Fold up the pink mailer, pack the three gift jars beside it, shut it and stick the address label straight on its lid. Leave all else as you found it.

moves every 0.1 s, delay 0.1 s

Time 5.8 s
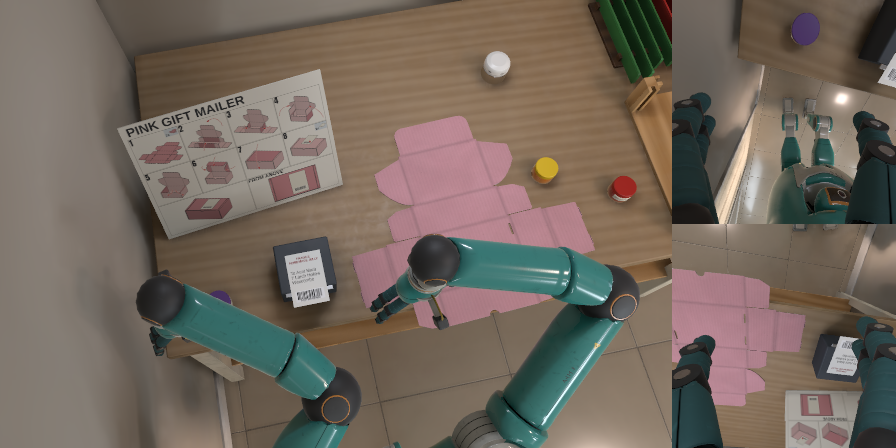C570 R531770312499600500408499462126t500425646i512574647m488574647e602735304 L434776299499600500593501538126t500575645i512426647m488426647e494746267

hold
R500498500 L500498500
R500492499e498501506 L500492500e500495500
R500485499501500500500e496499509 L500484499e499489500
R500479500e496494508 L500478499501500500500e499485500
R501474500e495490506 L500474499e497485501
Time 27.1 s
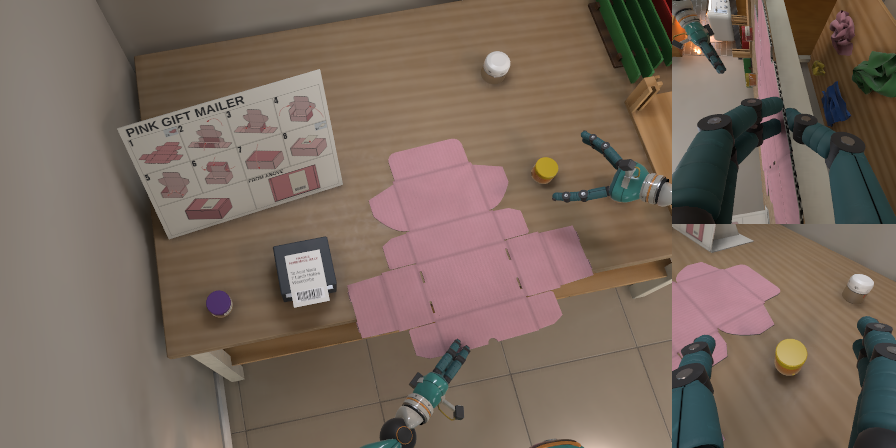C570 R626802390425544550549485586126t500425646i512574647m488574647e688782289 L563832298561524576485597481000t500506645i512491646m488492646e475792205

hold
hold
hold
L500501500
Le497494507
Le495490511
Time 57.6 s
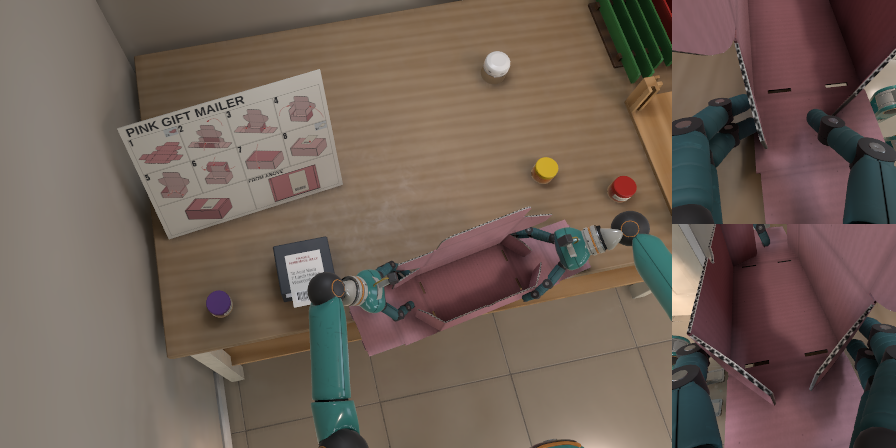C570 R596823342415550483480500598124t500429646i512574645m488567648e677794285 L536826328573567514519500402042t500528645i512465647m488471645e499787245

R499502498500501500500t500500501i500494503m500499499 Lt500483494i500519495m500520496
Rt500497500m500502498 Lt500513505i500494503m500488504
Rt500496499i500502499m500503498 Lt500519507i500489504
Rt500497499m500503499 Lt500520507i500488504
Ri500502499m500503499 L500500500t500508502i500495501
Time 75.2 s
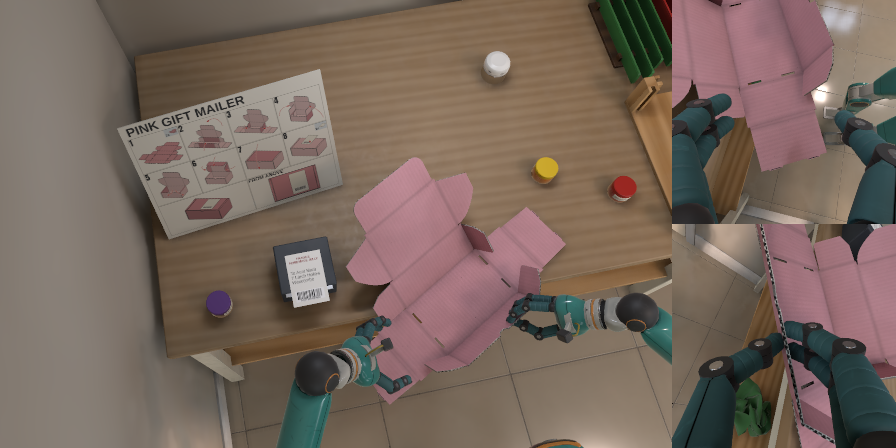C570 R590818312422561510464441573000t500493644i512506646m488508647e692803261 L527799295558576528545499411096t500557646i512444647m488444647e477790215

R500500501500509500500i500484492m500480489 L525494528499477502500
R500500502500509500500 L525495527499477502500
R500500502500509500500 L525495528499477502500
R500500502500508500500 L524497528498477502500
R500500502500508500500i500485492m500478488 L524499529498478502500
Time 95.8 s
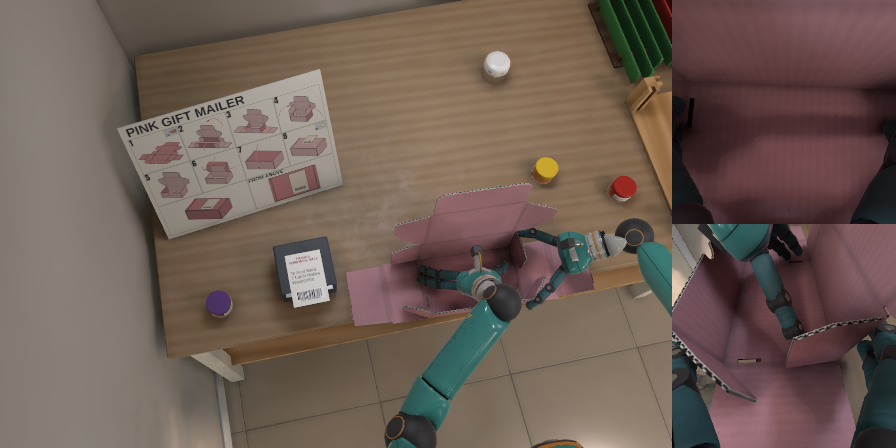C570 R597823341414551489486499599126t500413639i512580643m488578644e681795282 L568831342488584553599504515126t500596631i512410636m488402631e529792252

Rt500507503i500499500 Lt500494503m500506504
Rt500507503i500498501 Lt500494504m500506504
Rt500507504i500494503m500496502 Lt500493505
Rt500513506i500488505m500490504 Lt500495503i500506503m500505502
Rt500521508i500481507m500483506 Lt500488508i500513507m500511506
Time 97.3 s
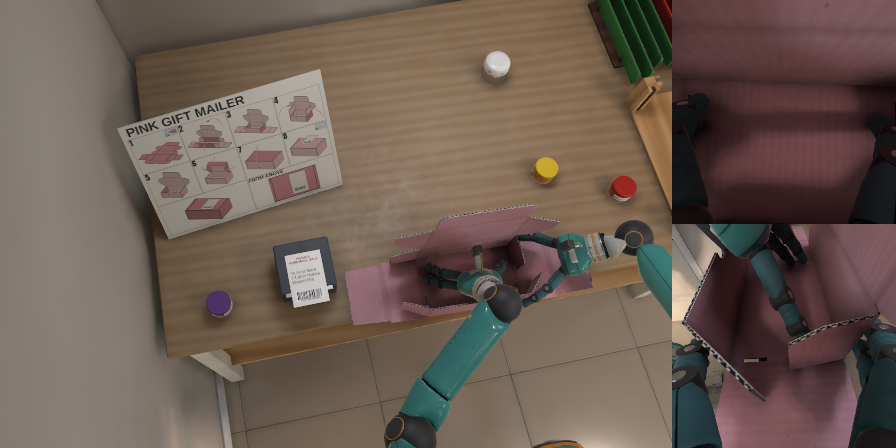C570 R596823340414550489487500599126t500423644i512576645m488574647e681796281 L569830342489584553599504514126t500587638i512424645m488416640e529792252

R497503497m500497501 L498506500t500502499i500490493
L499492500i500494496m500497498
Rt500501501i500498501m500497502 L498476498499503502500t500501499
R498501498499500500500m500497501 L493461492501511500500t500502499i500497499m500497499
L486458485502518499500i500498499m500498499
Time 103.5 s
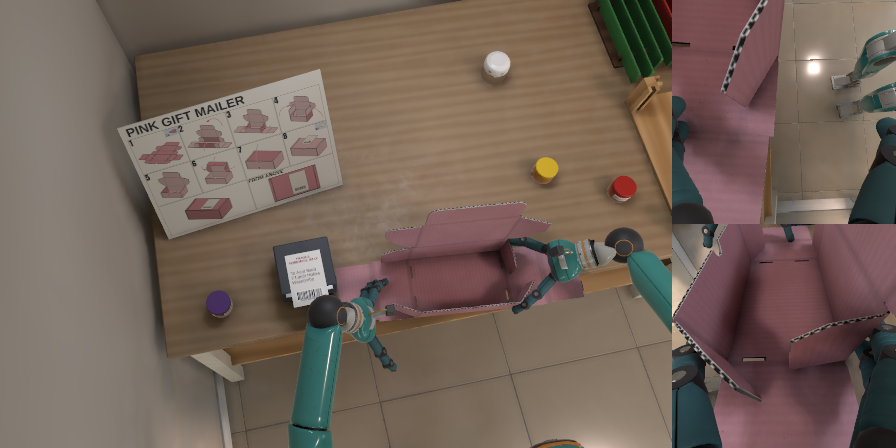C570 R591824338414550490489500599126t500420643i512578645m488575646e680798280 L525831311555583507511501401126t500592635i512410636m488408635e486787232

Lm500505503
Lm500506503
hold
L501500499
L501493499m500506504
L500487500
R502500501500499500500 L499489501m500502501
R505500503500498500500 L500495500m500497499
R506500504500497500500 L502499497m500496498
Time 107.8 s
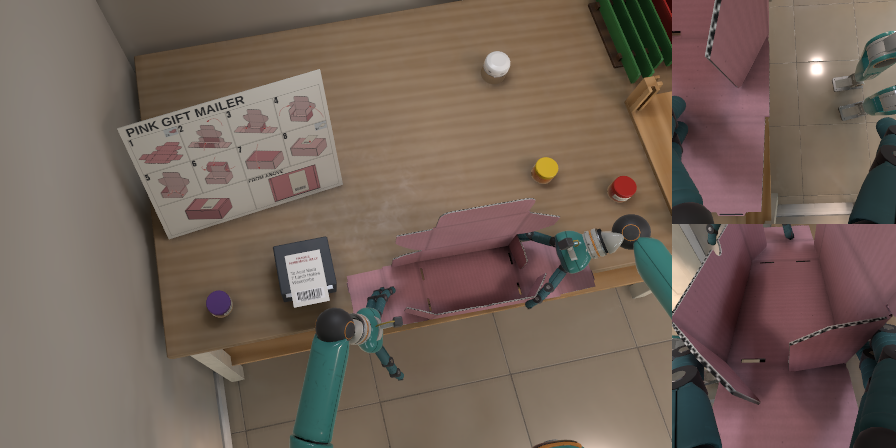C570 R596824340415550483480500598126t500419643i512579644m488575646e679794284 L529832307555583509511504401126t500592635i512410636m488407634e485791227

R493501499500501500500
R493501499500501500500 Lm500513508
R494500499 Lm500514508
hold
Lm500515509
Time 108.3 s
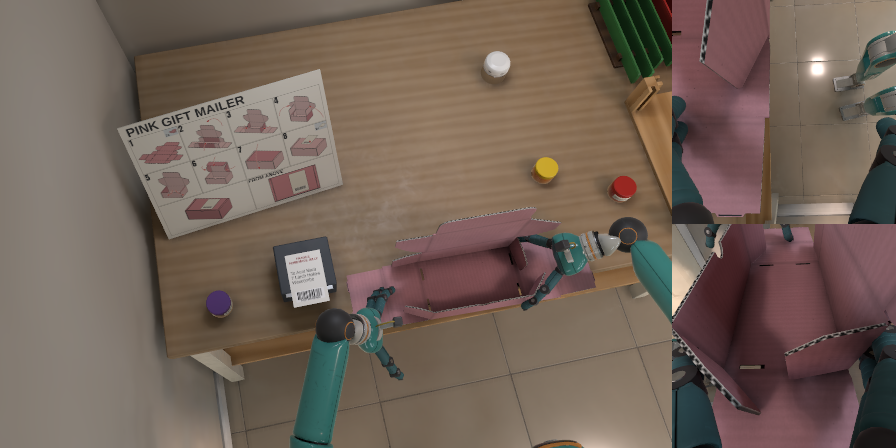C570 R594823339415550484481500598126t500419643i512579644m488575646e679795283 L529832307555583510511504401126t500592635i512410636m488407634e485791227

L501508498m500516509
hold
L501503498m500517509
R498500500 L501494499
R499500500500499500500 L499489506494501498500m500518509
L496490516495500498500
R500500501 L494494524496499497500m500505503
L492498528497498498500m500493497
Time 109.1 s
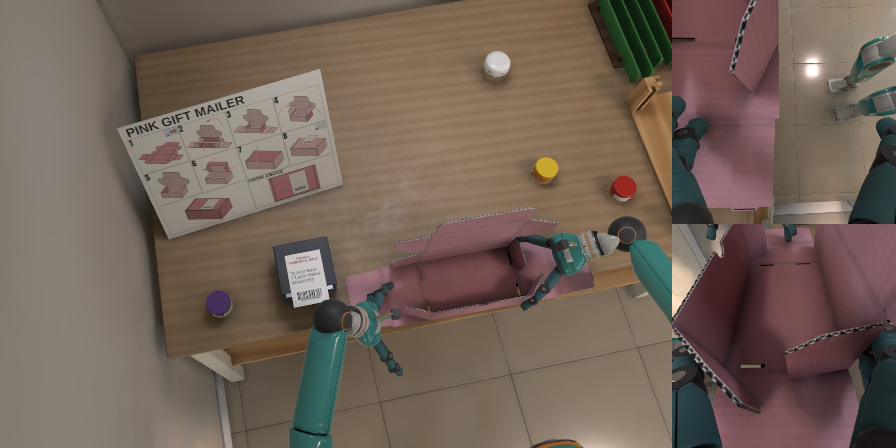C570 R594823339415550483480500598126t500420643i512579644m488575646e679795283 L528828310556582506511499401126t500592635i512410636m488423642e485788232

L493500529498498497500m500487494
L497501528499498496500m500488493
L504502522500498494500m500492495
L512503513501499491500
L518504507502499489500m500498499
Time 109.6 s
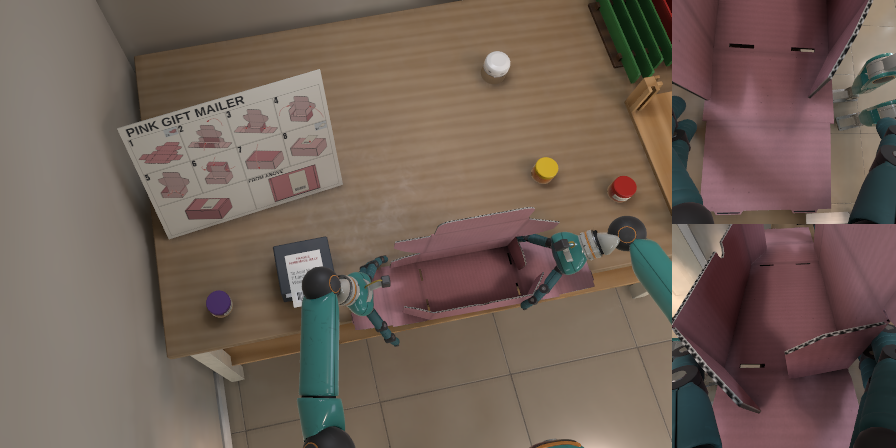C570 R594823339415550483480500598126t500420643i512579644m488575646e679795284 L527828324563578505514495401126t500592635i512410636m488412637e494781246

L520504505502499489500
L515503503502499491500
L507502501
hold
L500501500
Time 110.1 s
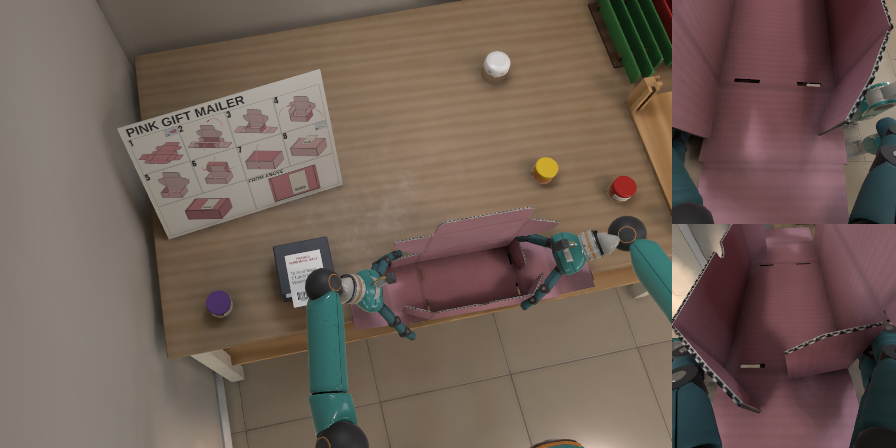C570 R594823339415550483481500598126t500420643i512579644m488575646e679795284 L535829327574566507514495401126t500592635i512410636m488410636e499783248

hold
L500500500t500489507i500507505m500508506
L499497500501499500500t500486509i500511508m500512508
L498495500502499501500t500486509i500511508m500512508
L498495500503499501500t500489506i500511507m500513507
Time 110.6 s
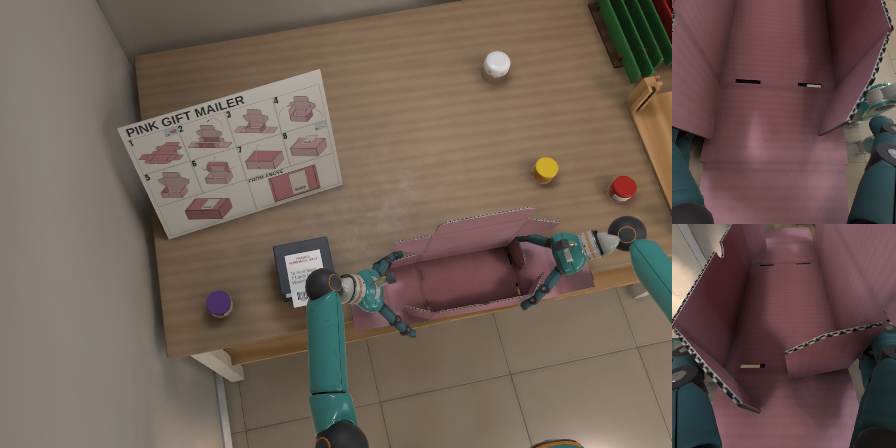C570 R594823339415550483481500598126t500420643i512579644m488575646e679795284 L535828327574566508515496401126t500584640i512414639m488415640e498783247

L498495500503499500500t500490503i500498498m500512504
L498497499t500492501m500511502
L499498500m500511501
L499499500500500501500m500512500
Lt500498500i500498499m500513500
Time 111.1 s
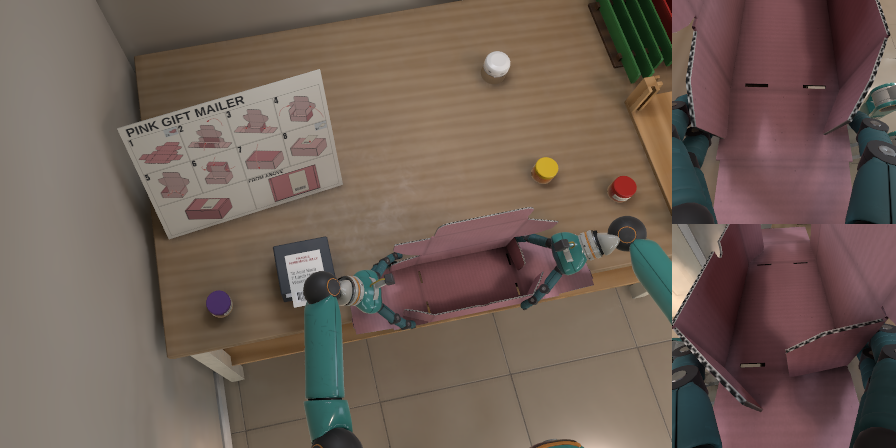C570 R594823339415550483480500598126t500420643i512578645m488575646e678795284 L534826327574567512516499401126t500569646i512417641m488432646e496785245

Lt500491500i500498499m500512500
L501500500t500490500m500512500
Lm500498500
L501499501t500500501i500503501m500504500
L502499501500500501500t500494503i500510505m500511501
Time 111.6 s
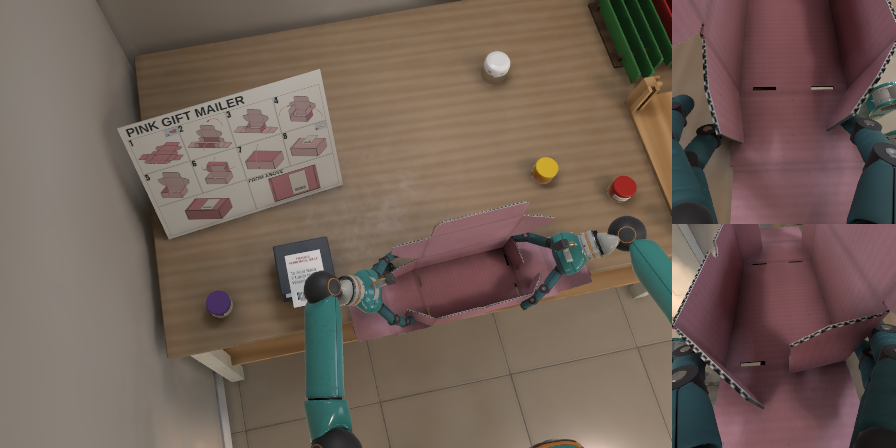C570 R594823339415550483480500598126t500420643i512578645m488575646e678795284 L534826327573567512516500401113t500560646i512415640m488447646e496784245

Lt500483503i500518507m500522500
Lt500478502i500518507m500520500
L502500500t500480500i500520507m500521498
L503499501500500501500t500481496i500518506m500518497
L504499501t500485496i500516505m500516497
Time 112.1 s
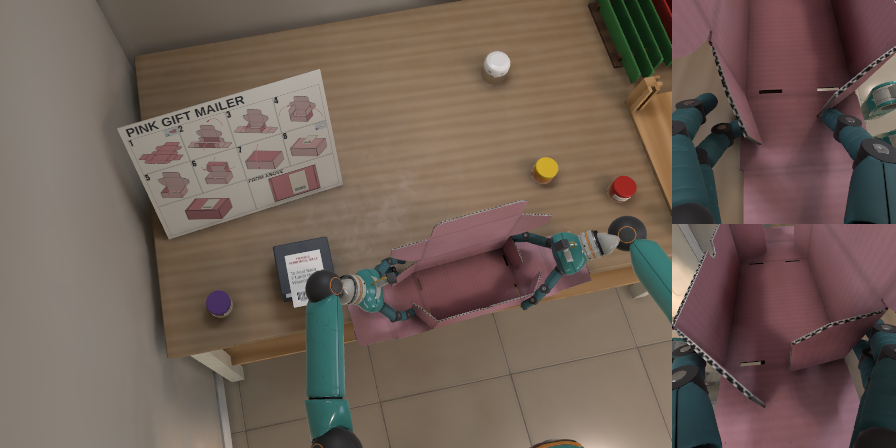C570 R594823339415550483480500598126t500420643i512578645m488575646e679795284 L535825327572568512516500401077t500543649i512434647m488463647e496784245

L504499501500500501500t500487495i500513502m500512497
L503499501499500501500t500489496i500512499m500511498
L503499501t500518501i500506495m500475503
Rt500498499i500502499m500505498 L503499501500500501500t500521502i500501495m500474503
L502500501i500498495
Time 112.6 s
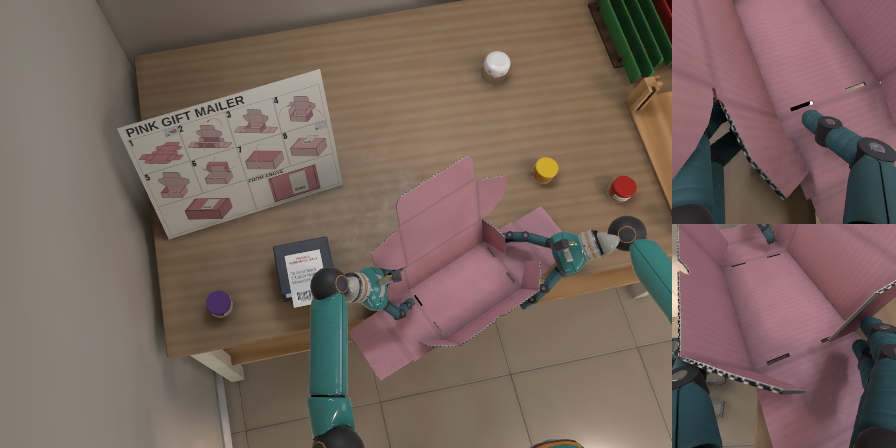C570 R594823339415550483480500598126t500422644i512577645m488574647e678795284 L536825328571569511516499401044t500528644i512456650m488477645e497784246

Rm500504498 L500500501500500501500
Rt500499499 L500500500m500497500
Li500499499
Li500499500
hold
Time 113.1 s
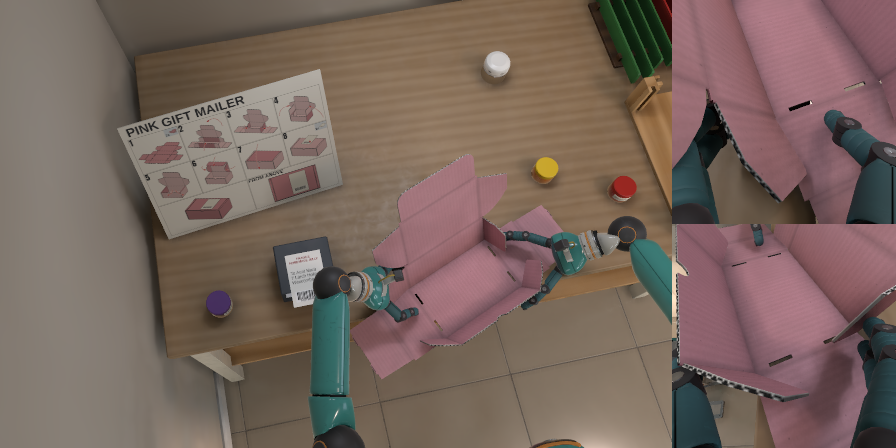C570 R594823339415550483481500598126t500420643i512578644m488578645e679795283 L537825328570570511516500401076t500547646i512454645m488454647e497784246

hold
L501499500i500500501
L502498501500500501500
Li500501501
Li500501501
Rt500501500 Li500501501
hold
R502500500t500502501i500494502m500494502
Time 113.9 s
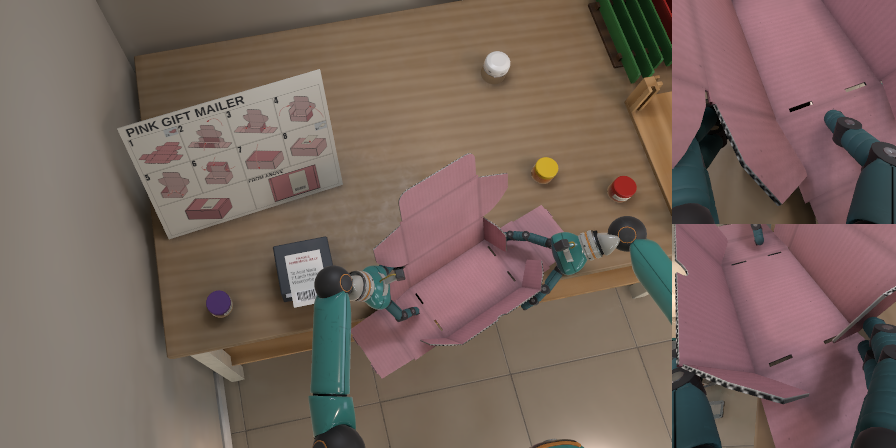C570 R594823339415550483481500598126t500420642i512579644m488578644e679795283 L537824328570571511516500401076t500547646i512453647m488454647e497784246

R511499500t500501501i500487502m500487502 Li500501500
R520496500t500500501
R525489501i500489501m500489501
R524482502t500501501i500492501m500492501
R522473506t500514505i500492502m500492502
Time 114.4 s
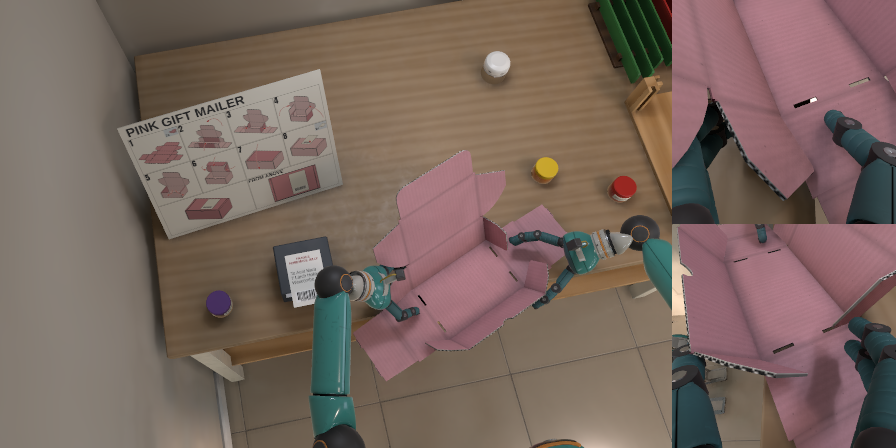C570 R601821339415550483481500598126t500421643i512565647m488565647e683794282 L537824328570571511516500401076t500547646i512454647m488454647e497784246

R516468507500502499500t500507502i500497500m500497500
R503469506499510495500t500513501i500497499m500497499
R490474503497517492500t500509499
R482479500497521491500t500511499i500497499m500497499
R478483499497522490500t500506500i500496500m500496500
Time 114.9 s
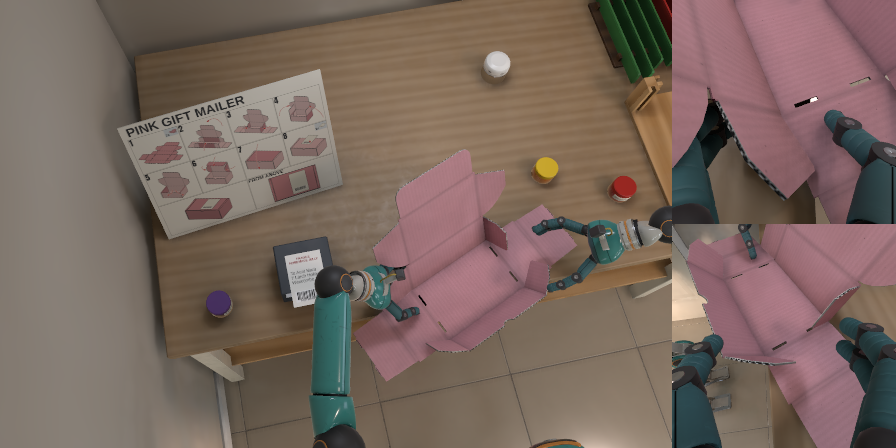C570 R606806343417556494494503600106t500435646i512558647m488558647e691787283 L537824328570571511516500401076t500547646i512454647m488454647e497784246

R477486499497522490500t500513502i500486501m500487501
R476486499497523491500t500502500i500499500m500500501
R476488499497523491500t500504500i500497500m500497500
R474490499497523490500t500497498i500506499m500506499
R471495498497523490500t500498499
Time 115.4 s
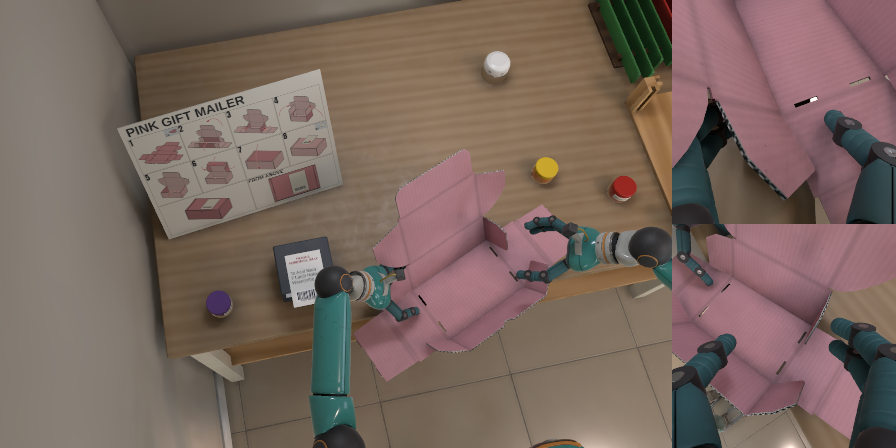C570 R594798343432570522536505593090t500445647i512551647m488552648e690781288 L537824328570571511516500401076t500547646i512454647m488454647e497784246

R469501498497523490500i500504500
R467507497497524490500
R465510497497523490500
R464512497497523490500
R466511496498521491500
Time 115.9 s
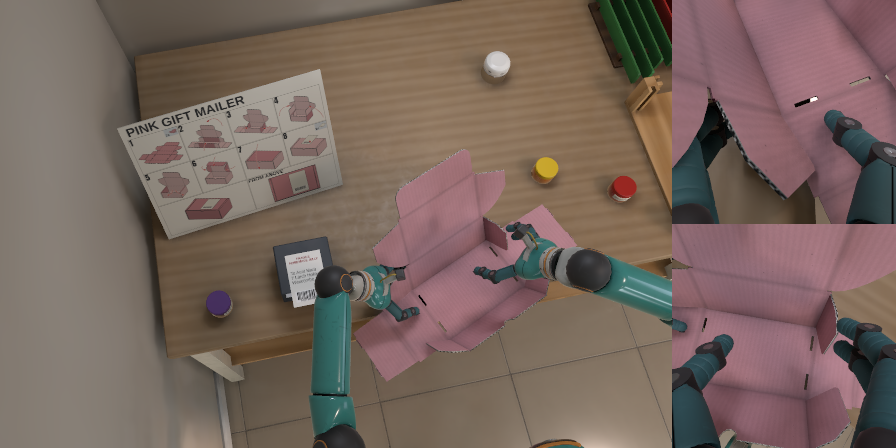C570 R577800342461583540572500569095t500443646i512556647m488556646e666781300 L537824328570571511516500401076t500547646i512454647m488454647e497784246

R480506497499512495500
Li500499500
hold
R501500500500500500500
hold
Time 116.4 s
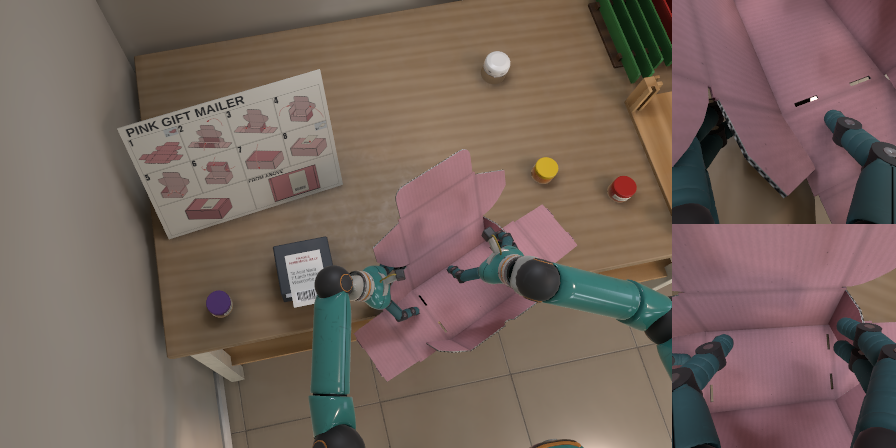C570 R568803341477586545584495554096t500443646i512556647m488556646e650780302 L538824328570571511516500401076t500547646i512454647m488454647e497784246

R499504500
R500516500
R500528499500499500500 Li500500499
R499532499
R499532500500499500500e505511493
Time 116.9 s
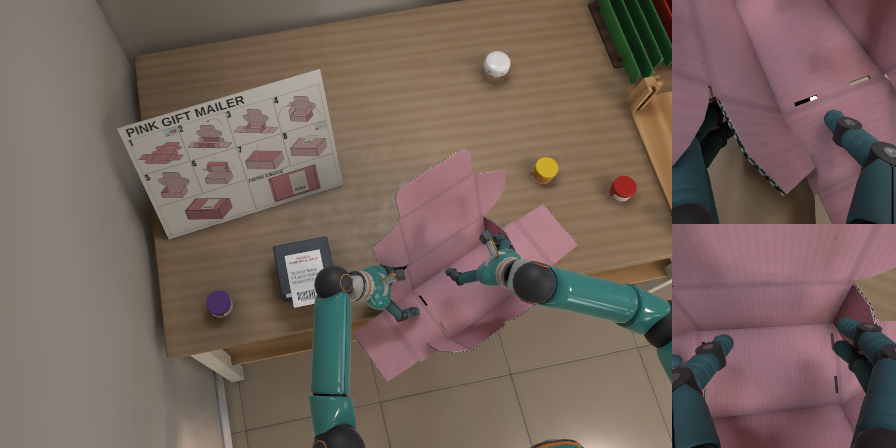C570 R568810341477587544584495554096t500443646i512556647m488556646e650783300 L537824328570571511516500401076t500547646i512454647m488454647e497784246

R500528500
R500523500
R500520500
R500517500 Li500500501
R500510500
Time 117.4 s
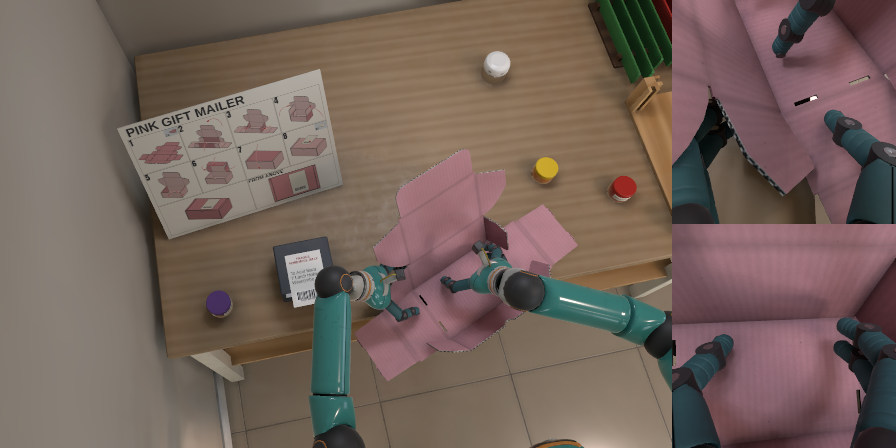C570 R568824341477587544583494555096t500443646i512556647m488556646e652789297 L537824328570571511516500401076t500547646i512454646m488454647e497784246

hold
hold
hold
R500502500
R500505500
R500507499
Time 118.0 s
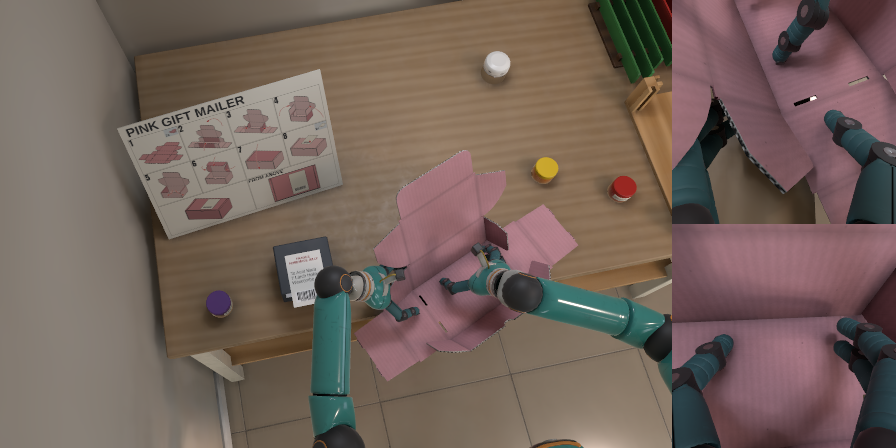C570 R568827341476586544583495555096t500443646i512556647m488556646e652790296 L537824328570571511516500401076t500547646i512454647m488454647e497784246

R500508499
R500509499 L500499500
R500509499
R500509499
R501509499t500497500
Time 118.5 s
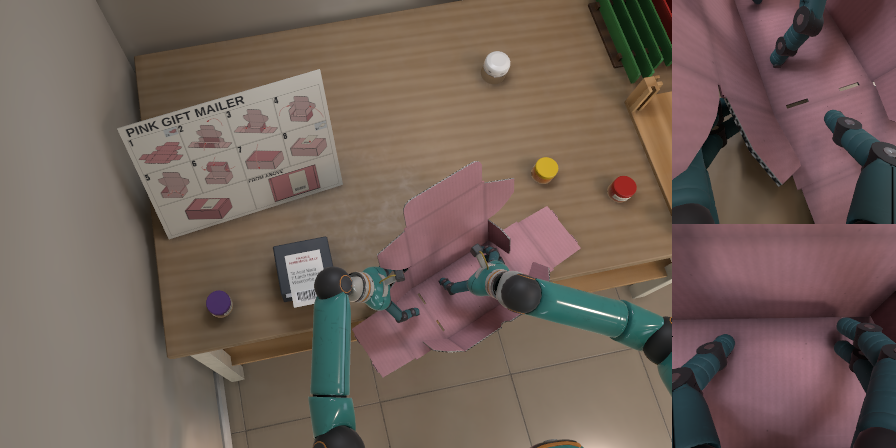C570 R567829341476586545584495555094t500445646i512556647m488556646e652791295 L537825328570570511517500401076t500547646i512454647m488454647e497784246

hold
Rm500499501
Rt500496499
R501510499 L496499498500496501500
R501512499 L490499493500489502500i500499499
R501513499t500496500 L486500488500484503500
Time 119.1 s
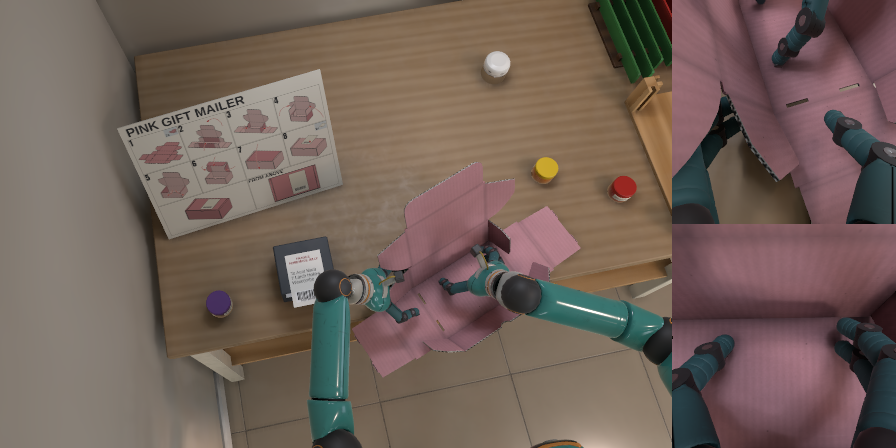C570 R567829341476586545584495554095t500444645i512556647m488556646e652791295 L536824327569571515521500402076t500547646i512454647m488454647e496785245

L486500488500481502500i500499500
R501514499 L492499488500483500500
Rt500495501 L500498486501486499500
Rm500498502 L509495484501490498500i500502500
L515493483501494498500
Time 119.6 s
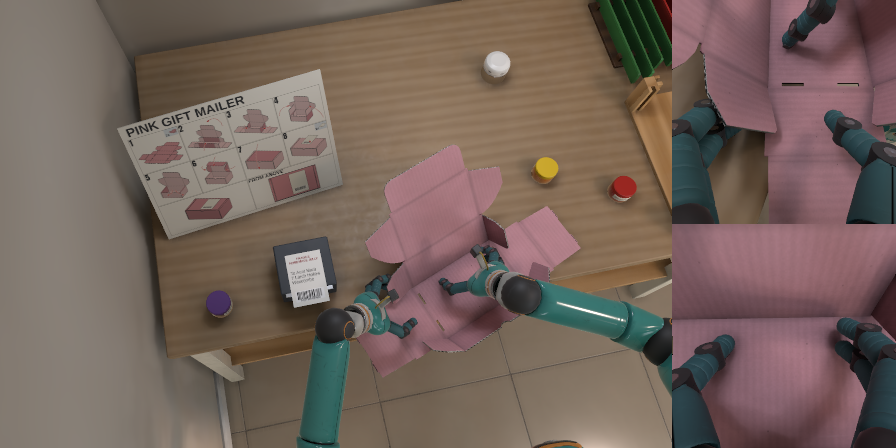C570 R567829341475586545584495555095t500444645i512556647m488557646e652791294 L533824320560572535550501413077t500547646i512451647m488454647e489794227

Rt500494500 L520492486501496498500
L523491492502496498500i500504500
Rt500493500m500498501 L525492499502496498500
Rt500493499 L525494505501497498500i500505500
L524497510501497498500
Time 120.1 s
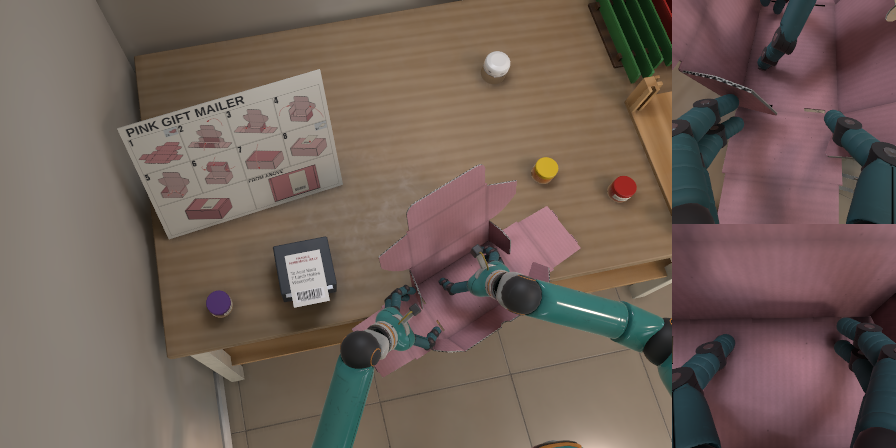C570 R567829341475586545584495555095t500444646i512556647m488556647e652791295 L544820315559569542558501418077t500547646i512451646m488454647e490800220

Rt500493499 L523499514501497499500i500505500
Rt500493499 L516501511501498499500
L506500506
hold
Rt500492500 L499500502i500499501
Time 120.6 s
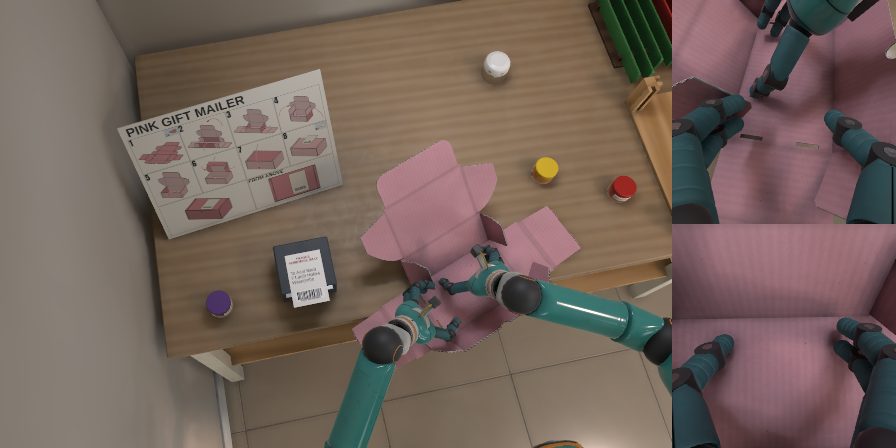C570 R568829341476586545584495554095t500444645i512556647m488556647e652791295 L553819319559567546561501421075t500547646i512457646m488454647e495802224

hold
Rt500492499 Li500498501
Rt500492499m500499500 Li500498500
Li500497500
L499501502
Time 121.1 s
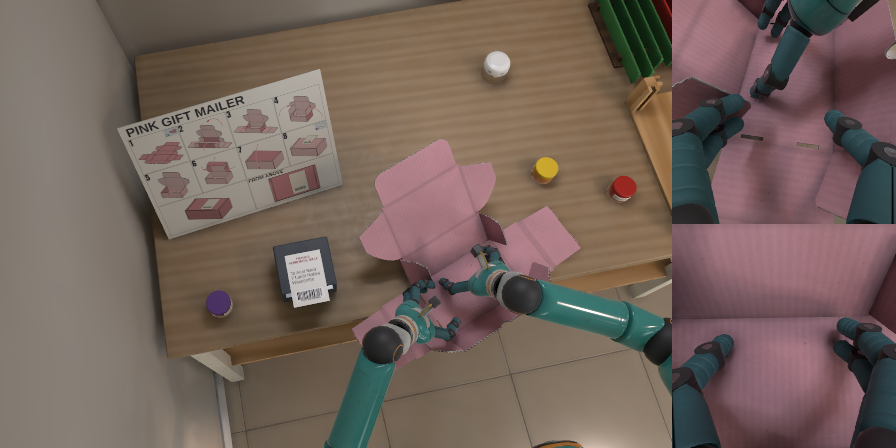C570 R568829341475586545584495555095t500443646i512556647m488555646e653791295 L553819319559567546561501421076t500547646i512455647m488454647e495802224

L498502503i500497499
Rm500500501
hold
Rt500492499
hold
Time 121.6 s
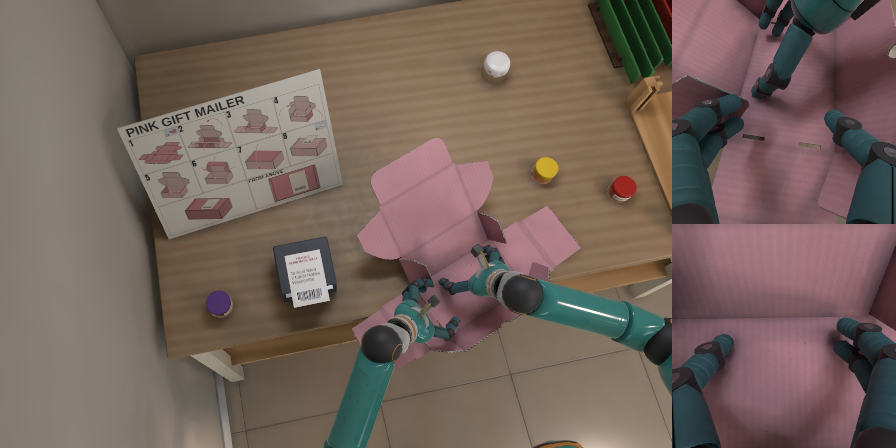C570 R568829341475586545584495555095t500443646i512556647m488555646e653791295 L552819319559567546561501421077t500547646i512453646m488454647e495802224

L498499500t500505500i500494500m500495500
L494492494t500514500i500483500m500487500
L489486489499499500500t500521500i500474499m500482500
Rm500501501 L487483487499498500500t500523499i500466494m500475498
L487483487499498500500t500527493i500463486m500472493
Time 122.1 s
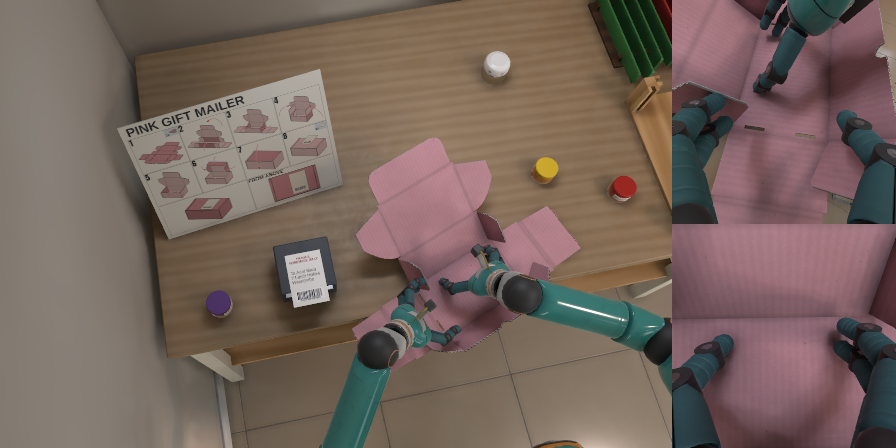C570 R568829341475586545584495555095t500443646i512556647m488555646e653791295 L549815316558567546562501421110t500563646i512434646m488440647e493801222

R500515499 L488486487500497499500t500526488i500472485m500471487
Rt500492498 L487490487500496499500t500527481i500480485m500471483
L487494489501495499500t500519485i500490492
L488498491501494500500t500512490i500495496
R501515499 L488501492501493500500t500505496i500499499
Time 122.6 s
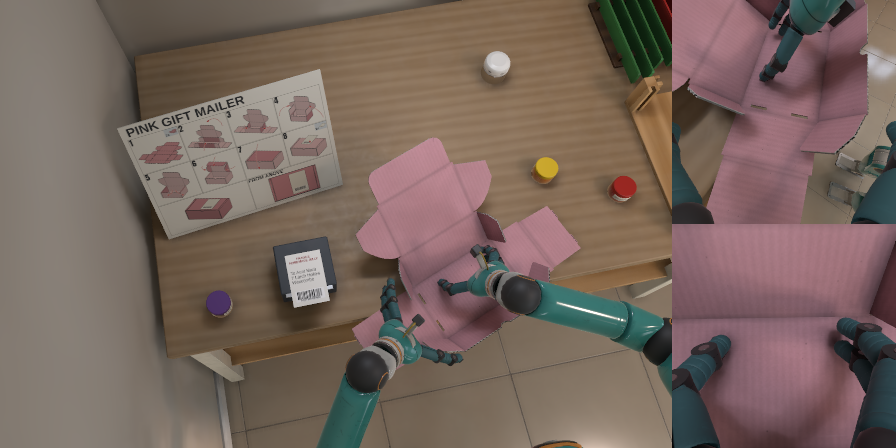C570 R567829341476586546584495554098t500441645i512556647m488556646e652791295 L542809308555566551568501426126t500599628i512398629m488400630e488801215

Rt500495500 L488502493501493499500
Rt500496500 L489503492501493499500t500500499
L489502492502493499500
Rt500497500 L489502492502493499500
L488503492501493500500
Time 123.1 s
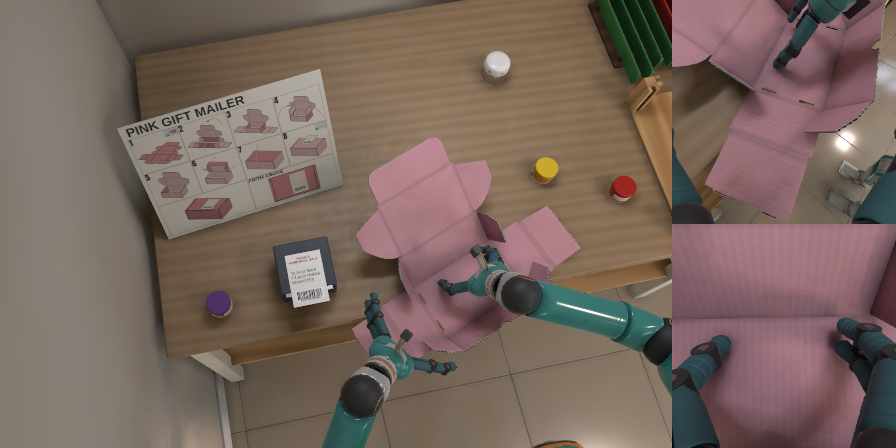C570 R567829341476586546584495554098t500441645i512556647m488556646e652791295 L536809304548564560577502436126t500602626i512398629m488398629e487803205

Rt500497501 L488502492501493500500
Rt500498501 L489502493501493500500
L489502493501493499500
L489502492502493499500
Rt500498500 L489503492502493500500
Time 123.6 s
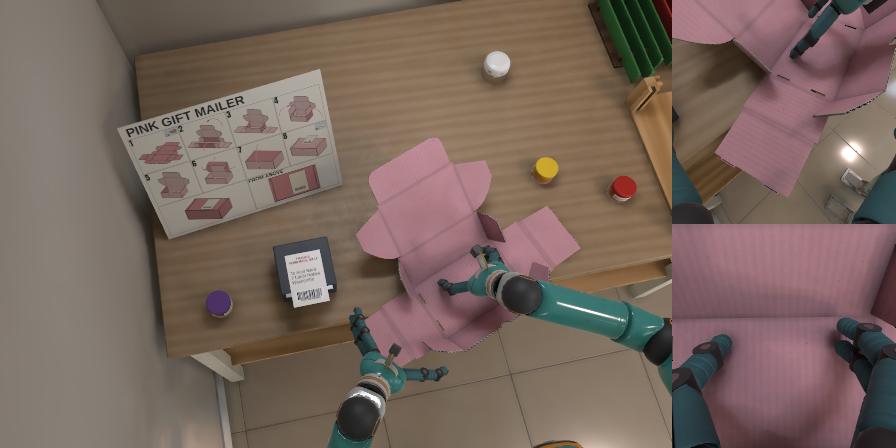C570 R567829341475586545584495555098t500441646i512556647m488557647e652791295 L529810299540562567585502447126t500602626i512398629m488398629e487805196

Rm500499501 L489503493501493500500
Rt500498500 L489502492501493499500
Rt500499500 L489502492501493499500
L489503493502493499500
L489504494502493499500
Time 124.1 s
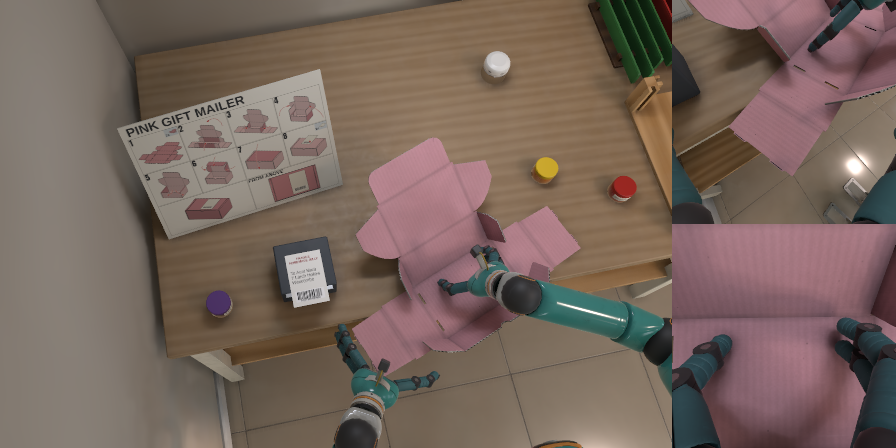C570 R567829341475586545584495555097t500442646i512556647m488557647e652791295 L523811294531560574591503460126t500602626i512398629m488398629e489808186

Rm500498501 L491506494502492499500
L494509496501491499500
Rt500499500 L498511500501492499500
Rt500500501 L502512503501494500500
Rm500497501 L504513504501496500500
